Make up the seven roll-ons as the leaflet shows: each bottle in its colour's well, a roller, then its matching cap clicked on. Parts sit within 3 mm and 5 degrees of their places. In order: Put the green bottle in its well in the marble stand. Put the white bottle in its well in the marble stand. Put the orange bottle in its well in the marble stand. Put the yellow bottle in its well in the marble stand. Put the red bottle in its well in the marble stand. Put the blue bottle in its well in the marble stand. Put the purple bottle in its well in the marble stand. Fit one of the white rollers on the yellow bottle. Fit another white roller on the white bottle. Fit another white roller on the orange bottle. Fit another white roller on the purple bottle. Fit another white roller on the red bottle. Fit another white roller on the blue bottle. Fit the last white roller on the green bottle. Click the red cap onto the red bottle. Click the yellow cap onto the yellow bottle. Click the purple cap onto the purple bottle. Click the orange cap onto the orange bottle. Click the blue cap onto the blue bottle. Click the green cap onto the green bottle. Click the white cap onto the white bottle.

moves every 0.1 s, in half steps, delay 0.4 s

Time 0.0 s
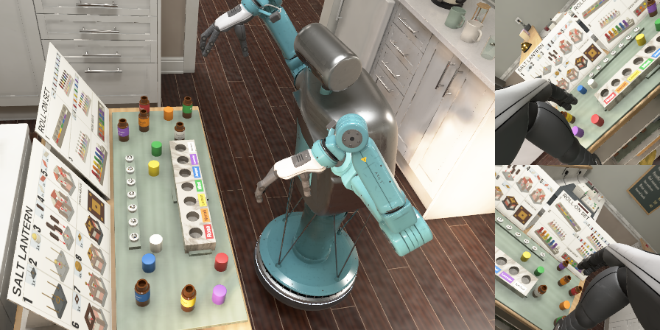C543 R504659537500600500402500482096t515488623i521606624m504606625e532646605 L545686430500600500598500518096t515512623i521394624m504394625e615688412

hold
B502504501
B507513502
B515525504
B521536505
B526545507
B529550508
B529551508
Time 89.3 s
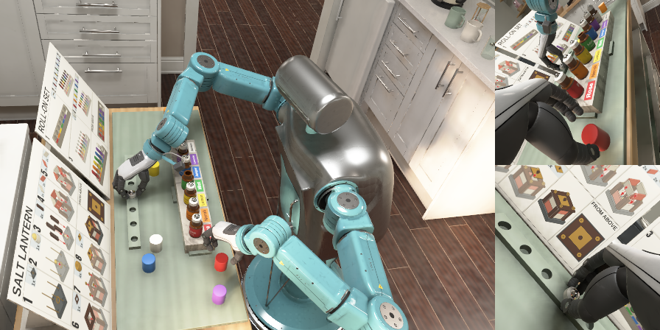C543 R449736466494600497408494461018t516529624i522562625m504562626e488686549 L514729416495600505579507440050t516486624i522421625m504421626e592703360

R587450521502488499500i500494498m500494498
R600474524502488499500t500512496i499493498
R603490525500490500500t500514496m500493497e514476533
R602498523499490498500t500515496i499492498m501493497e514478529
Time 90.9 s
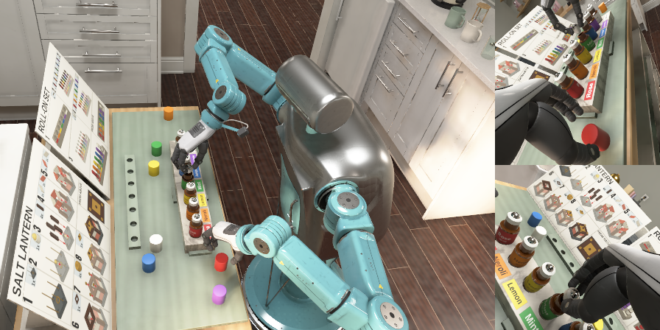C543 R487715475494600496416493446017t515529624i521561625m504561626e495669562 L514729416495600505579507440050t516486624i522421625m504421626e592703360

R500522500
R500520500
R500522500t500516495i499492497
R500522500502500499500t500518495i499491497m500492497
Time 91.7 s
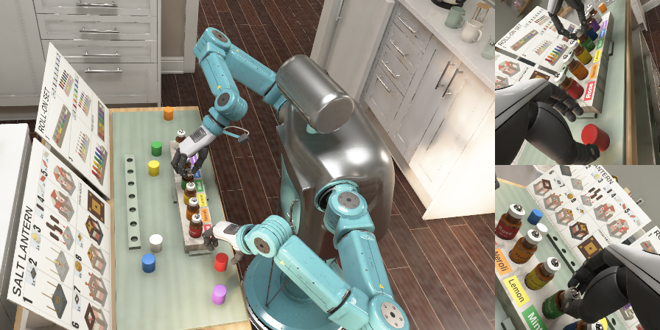C543 R487720475490599495417489446016t515530624i521560624m504561625e494671562 L515729416495600505579507440050t516486624i522421625m504421626e592703360

R500490500t501516495i499490496m501492496
Rt501513496i499493497m501493497
hold
Rt500513496i500493498
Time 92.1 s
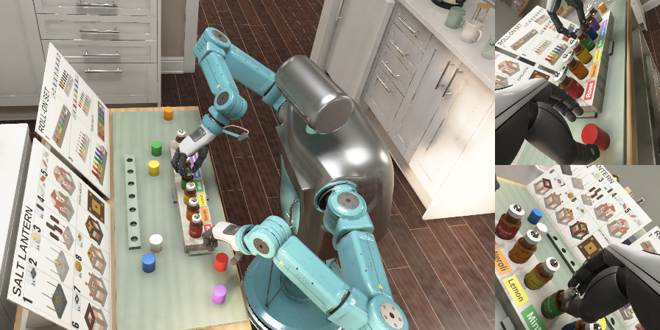C543 R487719475491600496417490446016t515531624i521561625m504561626e494671562 L514730416495600505579507440050t516486624i522421625m504421626e592703360

R500502500t500507498i500496499m500497499 L500508500t500495500i500505500m500505500
R500508500t500501500i500499500m499500500 L499524503
R500510500t500499500i500501500m500501500 L499534503t499495500i500505500m500506500
Rt500499500i500502500m500502500 L500532500t499496500i500505500m500506500
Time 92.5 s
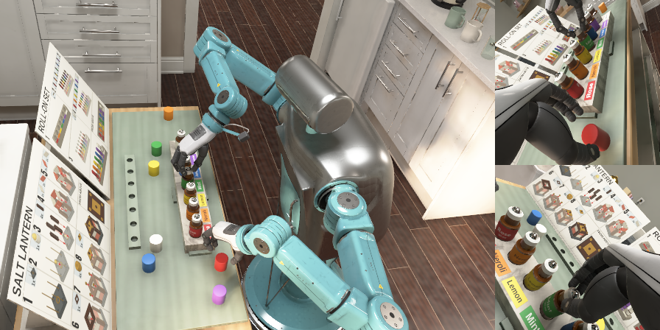C543 R487718475491600496417490446016t516530624i521561624m504561626e495670562 L514729416495600505579507440050t516486624i522421625m504421626e592703360

Rt500498500i500502500m501502500 L500522500t500496500i500505500m500506500
Rt500498500i500503500m500503500 L500512500i500505500m500506500
Rt500491500i500509500m500510499 Lt500496500i500506500m500506500
Rt500487500i500514500m500515499 Lt500496500i500506500m500506500
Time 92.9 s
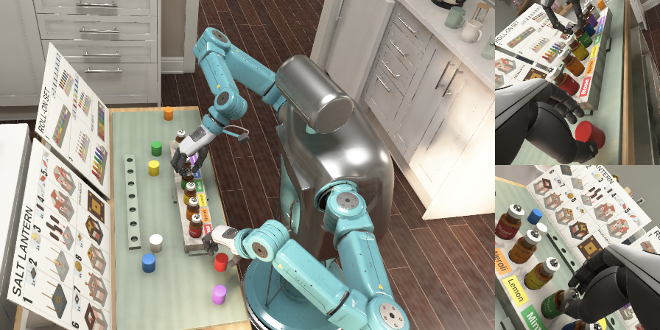C543 R487719475491599495417490446019t516528624i521562625m504562626e494671562 L514734416495600505579507440040t515481624i522426626m504426626e593704360

R498488501t500489500 Lt500496500i500506500m500506500
R495470503i500508500 Lt499500500i500501500m500501499
R478458514e512484525 Lt500494499i499504499m500502499
R455458534 Lt501487497i499507497m500504497
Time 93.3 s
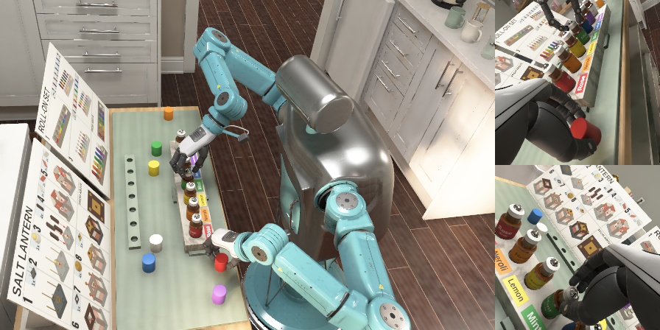C543 R487719475491599495417490446030t515523624i521568625m504569626e494671562 L514737416495600505579507440029t515477624i522433626m504433626e594704360

R433468548501500497500 Lt502483496i499510497m500506498
R422484557
R422508557501500497500 L500486500t501484496i500510497m501506498
R427532554501500497500 L498464501500496500500
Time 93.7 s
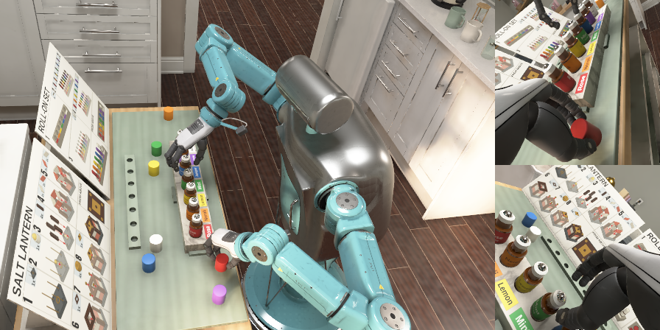C543 R484713477491599495417490446049t515515624i521578625m504579625e496669564 L514737416495600505579507440027t515477624i521435626m504435626e594704360

R442556544 L496434505500484500500
R457576530e495540528 L493408508500472500500
R477576517502500499500e495530516 L484398516500464500500
R490562508 L469400531500460500500e402460509
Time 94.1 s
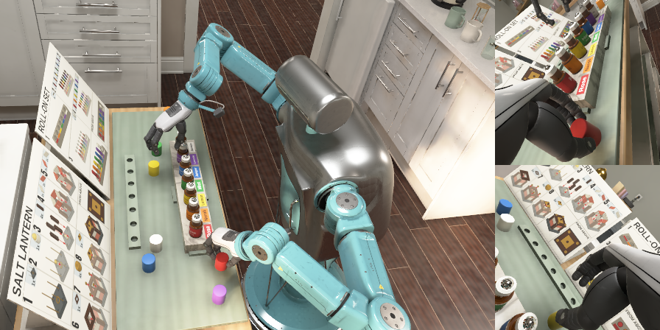C543 R468711489493600496417492446049t515515624i521579625m504579625e496674576 L514734416495600505580507440025t515476624i521436625m504435625e594704360

R497540502 L449424549500460500500
R498518501 L434458566498460501500
L435488568500466500500
L446504555500476500500
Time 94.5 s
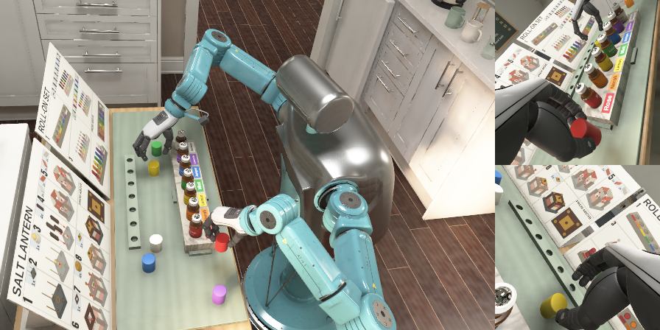C543 R460726494494600497416493445049t515515624i521579625m504579625e495682582 L512716419494600504590507458025t515476624i522436625m504435625e585701360

L467508535500486500500
L486506517
hold
hold
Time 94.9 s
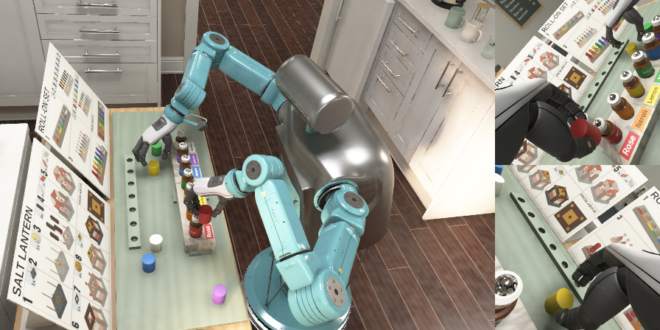C543 R460730495494600497416493446049t515515624i521579625m504579625e495684582 L499708432493600502598507483025t515476624i522436625m504435625e560692366

hold
L497500499t502480495i499511497m500507498
L496504500t503471490i498517494m500511496
L496518500t504469489i498519493
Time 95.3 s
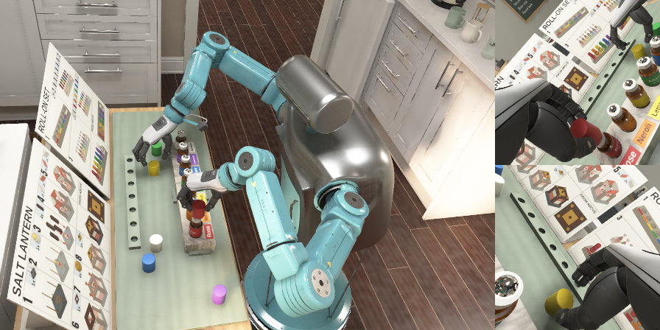C543 R460729495494600497416493446049t515515624i521579625m504579625e495684582 L496709435493600501599507487025t515476624i522436625m504435625e553691370

L498532501t504469489i499520493m500512495
L500538500
L502536499
L502530499
L500522500t503472491i497517494m501511496
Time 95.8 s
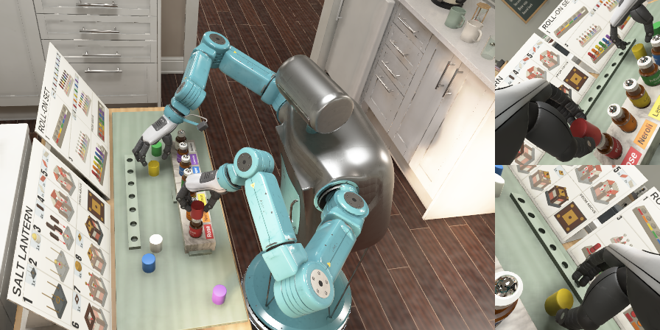C543 R460729495494600497416493446049t515515624i521579625m504579625e495684582 L495710435493600501599507487024t515475624i521436625m504435625e553692370

L500516500t502478494i497513496m501509497
R500502500499500498500 L499518498t502475492i498515494m501510496
Lt502472491i499518493m501511496
L499514498t503469489i499520492m501512496
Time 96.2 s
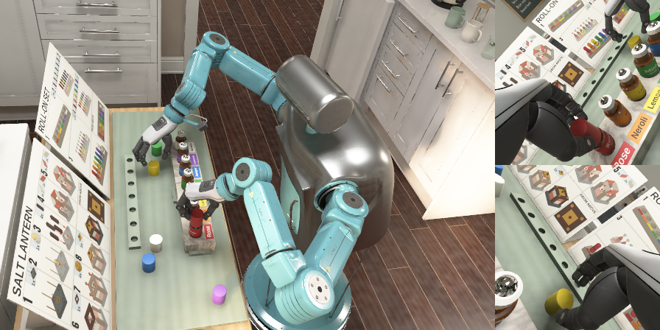C543 R460729495494600497416493446049t515515624i521579625m504579625e495684582 L496717435493600501599507487023t516475624i523437625m503436625e554695369

L499502498
L499490498
L499490498e503488501
R500498500
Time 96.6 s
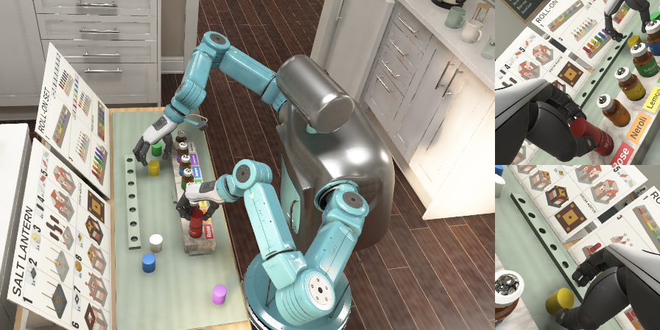C543 R460729495495600496416493446049t515515624i521579625m504579625e495685583 L495718435492600501599508487024t516475624i521436625m504436625e554696369

hold
hold
hold
R499516498t500504500i500498500m500497500 L500502500t501476493i500515495m500509496
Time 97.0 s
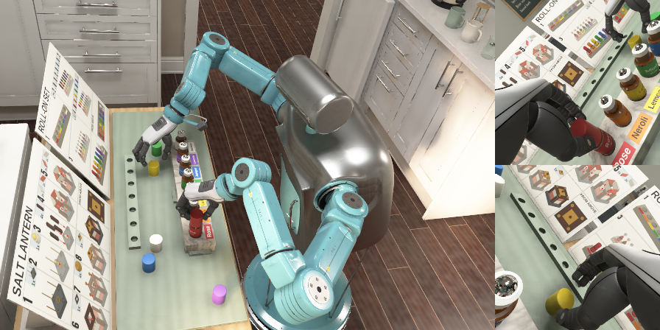C543 R460730495495600496416494446049t515515624i521579625m504579625e495685583 L495717435494600501599506487024t516475624i521436625m504436626e554695369

R499530498t500506500i500495500m500495500 L500506500t500492498i500505499m500503499
R499536498 L500506500t500501500i500499500m500499500
R500530500t500504500i500496500m500495500 Lt500501500i499499500
R500518500t500504500i500496500m500495500 Lt500501500i499498500m500498500
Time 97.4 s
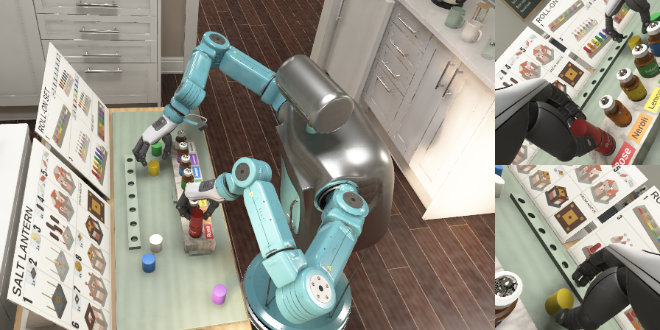C543 R460730495495600496416493446049t515515624i521579625m504579625e495685583 L495717435493600501599507487024t516475624i521436625m504436626e554694369

Ri500496500m500495500 Lt500502500i500498500m500498500
Rt500503500i500496500m500495500 Lt500505500i500494500m500493500
Rt500504500i500496500m500495500 L502498499t500510500i500488500m500488500
Ri500496500m500495500 L504480491t500507500i500489500m500489499
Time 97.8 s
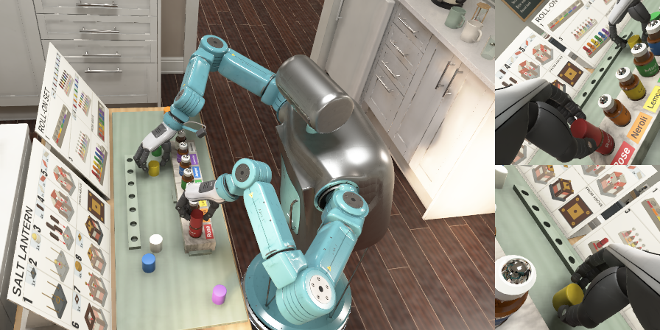C543 R460736494495600496416494446038t516520624i521574625m504573625e494688582 L495718435493600501599507487028t515478624i521434626m504434626e554695369

Rt499504500i500496500m500495500 L510464476500502500500t500504500
Rt499499500i500496500m500501500 L525470445500506500500
Rm500501500 L538486415500508500500
R502500499t500505499i500499500m500498499 L545496400500510500500
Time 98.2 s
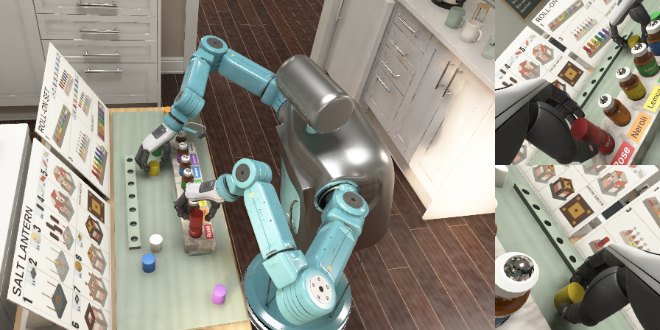C543 R460737494495600496416494446029t516524624i521569625m504567625e494688582 L496717435493600501599507487043t515484624i521426626m504425626e554695369

R502496499t501512498i500497499m500495499 L546502397500512500500t500499500
R500478500 L545512400500510500500
R502454499t501511498i500495499m500495499 L544526402500510500500
R506428494t501511497i499494498m500494498 L538550415500510500500
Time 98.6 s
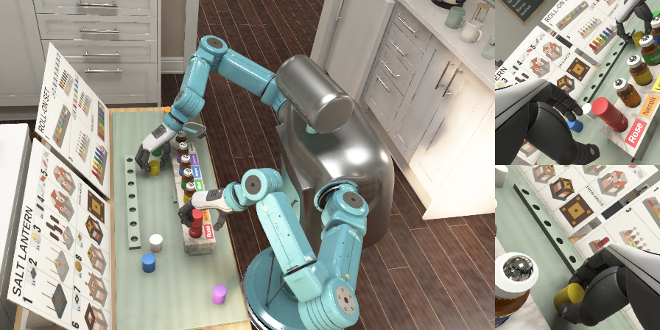C543 R460736494495600496416494446029t515523625i521566625m504567626e494688582 L501712421493600502598507482050t515486624i521421626m504421625e565695364

R511408487e507454484 L528570434499510498500
R520404475e509444470 L517570461499508498500
R532410464e509442463 L508558482
R547426449 L504534495500502500500
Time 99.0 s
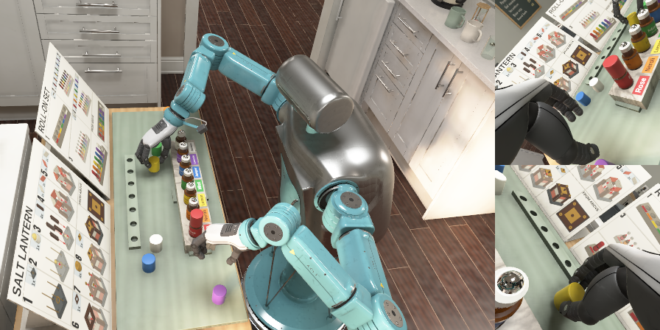C543 R460730494495600496416493446026t516526624i521566625m504567626e494686582 L511716400493600502596508475049t515485624i521421626m504421625e591700360

R560448435
R568472425
R571490422
R571502422t500512497i500494498
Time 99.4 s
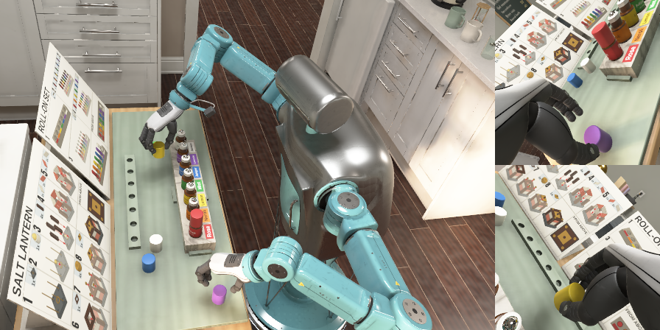C543 R466711488495600496416493446026t516525624i521566625m504566626e496676577 L514729393493600503595507470049t515485624i521421626m504421625e605702362

R568508425t500514497i500493498m501494498e510474423
R552514441t500515496i500492498m501493497
R536518462
R517514481 L498500501
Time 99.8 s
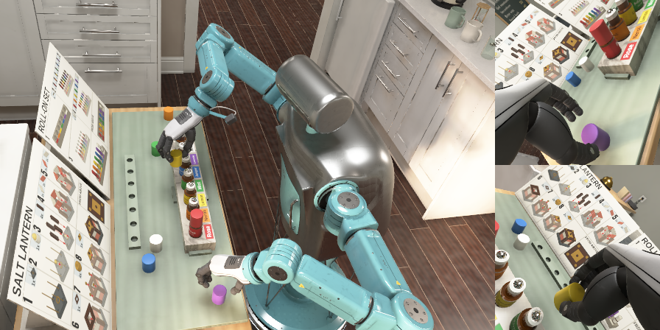C543 R480705472495600496416494446026t516526624i521566625m504566626e496668563 L514730393493600503595507470049t515485624i521421626m504421625e606702362

Rt500510498i500495499m500495498
hold
hold
R498502501t501517496i499491498m500493498
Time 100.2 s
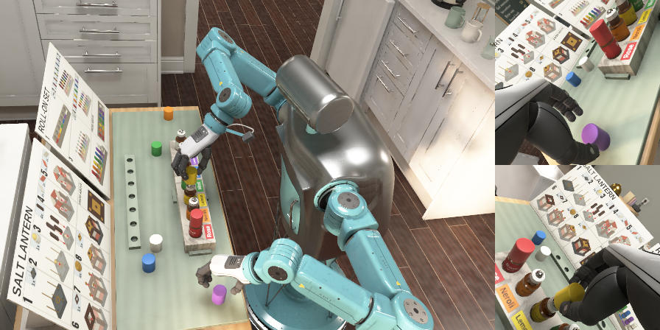C543 R490708461495600497416494446025t516526624i521565625m504566625e498664549 L514730393493600503595507470049t515485624i521421626m504421625e606702362

R497506502t501521494i499488497m500492497
R498520501t501522493m501491497
R500532500i500487496m501490497
R500538500
